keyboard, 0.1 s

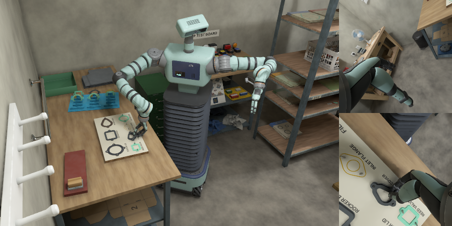R -197 1090 1436, -69 67 -25, 64 74 22, 0, tips 13 33 104, 17 45 105, 4 45 105. L 497 903 1454, 0 100 0, 28 0 96, 81, tips 13 10 103, 18 -89 104, 3 -89 105. Base. Camera 1126, 1 54 84, 100 -1 0

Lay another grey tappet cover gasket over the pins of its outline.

R> z4 thumb 0 -1 -1 index 0 1 0
